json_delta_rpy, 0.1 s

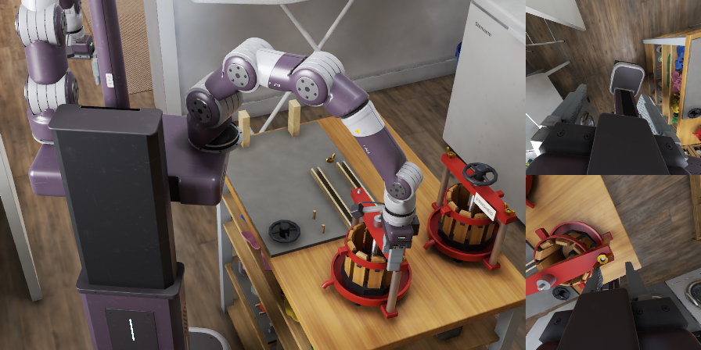R -159 -611 232, -1 -1 -100, -99 -14 1, 43. L 345 225 340, 0 0 -100, 0 -100 0, 94. Base. Camera -1301 -405 1408, 77 6 -64, 8 -100 1

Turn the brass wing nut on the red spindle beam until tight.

{"right": {"position": {"x": 3.0, "y": -12.4, "z": -0.1}, "rotation": {"roll": 0.0, "pitch": 0.2, "yaw": 2.3}}}
